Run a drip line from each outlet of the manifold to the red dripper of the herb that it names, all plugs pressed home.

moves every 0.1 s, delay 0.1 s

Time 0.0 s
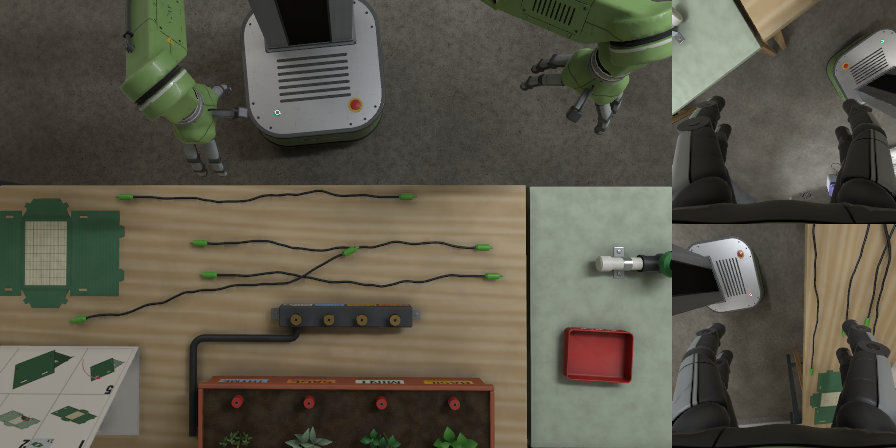C588 R438740297505600495497495400126t518426647i518574647m482574647r482426647e419705371 L594740312502600492416506553126t518574647i518426647m482426647r482574647e535703361

R499500501 L499499501
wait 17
L500499500500501499500t500499500i500501500m500501500r500499500
R497499499498496503500t500506500i500494500m500494500r500506500 L501496499502504497500t500494500i500506500m500506500r500494500
R493501496497491506500t500512500i500489500m500489500r500511500e500504498 L503495496504508495500t500488500i500512500m500512500r500488500
R490511493496487509500t500511500i500489500m500489500r500511500 L505501492507512491500t500489500i500512500m500512500r500488500
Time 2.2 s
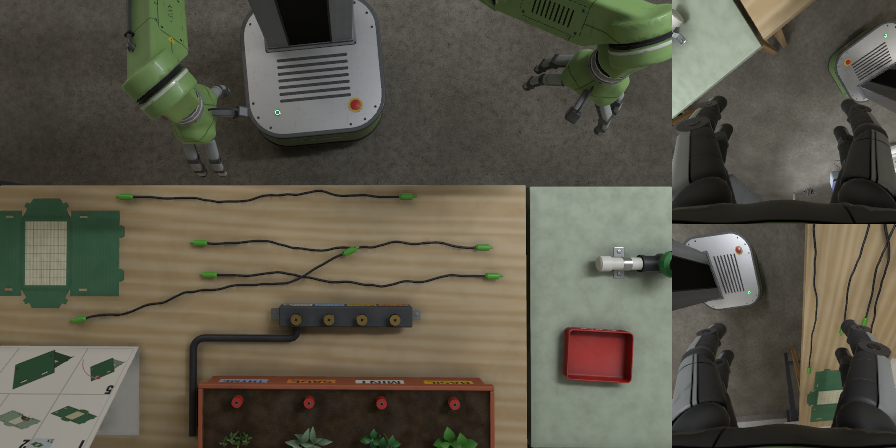C588 R437740297502600493502493400125t518430647i518570647m482570647r482430647e418705371 L595739312504600494418507557124t518570647i518430647m482430647r482570647e535703361

R488522490494483512500t500509499i500489499m500489499r500511499 L507510489509516488500t500491500i500511500m500511500r500489500
R488529486493480515500t500506500i500489500m500489500r500511500 L507516485511520486500t500494500i500511500m500511500r500489500
R489531484492478516500t500505500i500489500m500489500r500511500 L508518481511522484500t500495500i500511500m500511500r500489500
R491529481491477516500t500506500i500488500m500488500r500512500 L507517478510522483500t500495500i500511500m500511500r500489500
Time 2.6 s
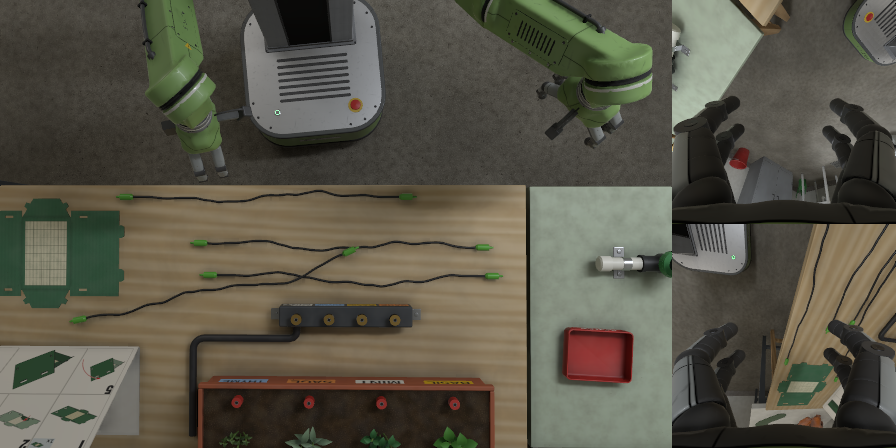C588 R431751290485597482533488406096t518442647i518554647m482554647r482446647e418712372 L599745305524597506440510579095t518557647i518446647m482446647r482554647e534706357

R493526479491477515500t500507500i500489498m500489498r500511498 L505515476509523483500t500493500i500511498m500511498r500489498
R495523476491475517500t500508500i500489494m500489494r500511494 L505513473510525481500t500492499i500511493m500511493r500489493
R497520472491474519500t500508500i500488488m500488488r500512488 L506511471511527480500t500491499i500512488m500512488r500488488
R497516467491473522500t500508498i500487486m500487486r500513486 L506509469512529478500t500491498i500512486m500512486r500488486
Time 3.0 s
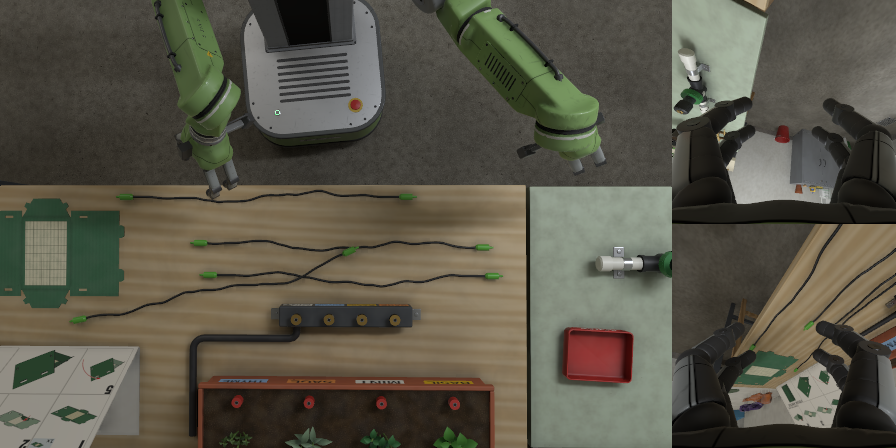C588 R429761279471588462567490426072t518451647i518539641m482539641r482461641e417719372 L603751294551586507475507597071t518548646i518461641m482461641r482539641e531711354

R497512463491472524500t500509494i500489489m500489489r500511489 L507506468513530476500t500491495i500511490m500511490r500489490
R497510462493472526500t500509491i500490495m500490495r500510495 L508503468514531476500t500491492i500511495m500511495r500489495
R497508463494473527500t500510488i500490498m500490498r500510498 L508501469516531476500t500490488i500510498m500510498r500490498
R495507464496474528500t500511490i500495500m500495500r500505500 L507500472517530476500t500489489i500506499m500506499r500494499
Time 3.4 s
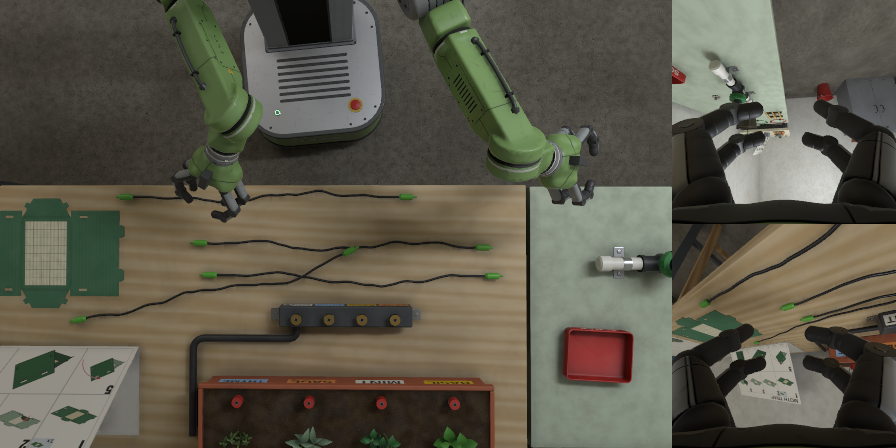C588 R428765262461571441590514458046t518463638i518526631m482526631r482474631e418723369 L607752280577564495518486597046t518536638i518474631m482474631r482526631e527716353

R494508465498475530500t500510493i500495500m500495500r500505500 L506500474518530476500t500491493i500505500m500505500r500495500
R493508466500477531500t500508497 L505501476519530477500t500493497
R492507468502477532500t500508499 L503502477520529478500t500493499
R492504470503477532500t500504499i500497499m500497499r500503499 L500501478520528477500t500496499i500502499m500502499r500498499
